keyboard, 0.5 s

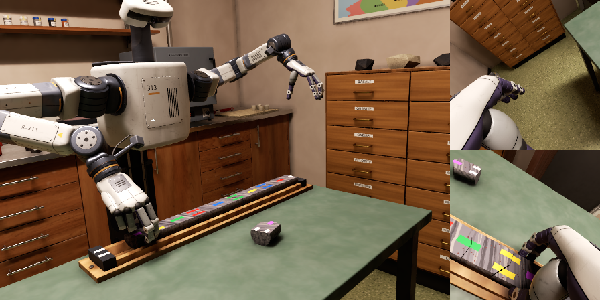R -196 322 720, 13 98 12, 68 0 -74, 42, tips 15 17 124, 24 74 125, 6 74 126, -10 43 56, -22 42 51. L 283 100 1344, 0 100 0, -78 0 63, 96, tips 15 12 123, 21 -106 124, 4 -106 125, -13 -107 122, -28 -104 102. Base. Camera 366, -1 21 98, 100 6 0

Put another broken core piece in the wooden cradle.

R> d1 z24 thumb -1 -20 1 index 0 17 1 middle 0 17 1 ring 0 -2 6 little 0 -1 3
